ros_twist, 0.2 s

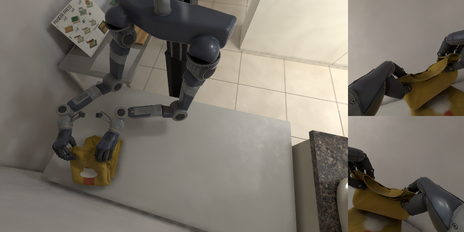R 671 -164 167, 42 60 -68, 65 32 69, 4, tips 16 37 123, 21 56 125, 4 56 125, -12 51 122, -28 52 109. L 611 -47 165, 73 -2 -68, -65 -32 -69, 6, tips 16 -36 124, 22 -57 126, 4 -57 126, -12 -51 122, -27 -52 109. Base. Camera 560 365 943, -37 -24 -90, -50 87 -3

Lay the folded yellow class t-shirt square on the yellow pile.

right_twist: {linear: {x: -0.053, y: -0.038, z: -0.051}, angular: {x: 0.07, y: -0.16, z: 0.03}}
right_gripper: {position: 0.000}
right_thumb: {thumb_x: 0.000, thumb_y: 0.000, thumb_z: 0.000}
right_index: {index_x: 0.000, index_y: 0.000, index_z: 0.000}
right_middle: {middle_x: 0.000, middle_y: 0.000, middle_z: 0.000}
right_ring: {ring_x: 0.000, ring_y: 0.000, ring_z: 0.000}
right_little: {little_x: 0.000, little_y: 0.000, little_z: 0.000}
left_twist: {linear: {x: -0.057, y: -0.042, z: -0.055}, angular: {x: 0.07, y: -0.15, z: 0.03}}
left_gripper: {position: 0.000}
left_thumb: {thumb_x: 0.000, thumb_y: 0.000, thumb_z: 0.000}
left_index: {index_x: 0.000, index_y: 0.000, index_z: 0.000}
left_middle: {middle_x: 0.000, middle_y: 0.000, middle_z: 0.000}
left_ring: {ring_x: 0.000, ring_y: 0.000, ring_z: 0.000}
left_little: {little_x: 0.000, little_y: 0.000, little_z: 0.000}
cmd_vel: {linear: {x: 0.000, y: 0.000}, angular: {z: 0.00}}
